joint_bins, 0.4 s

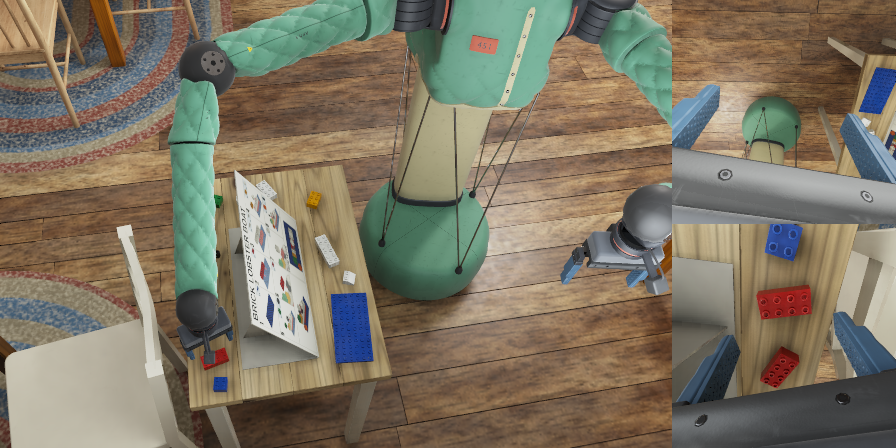R joints 101 57 -137 71 -69 58 -26, 827 -677 97, -1 0 -100, 52 -85 -1, 86. L joints 87 27 -63 89 86 -116 61, 837 76 523, 0 0 -100, 0 -100 0, 110. Torso joints 747. Base. Camera 1369 -427 1467, -55 2 -84, -3 100 5

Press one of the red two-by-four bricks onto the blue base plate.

107 129 150 121 117 130 145 199 128 128 128 128 128 128 128 255 128 128 128 128
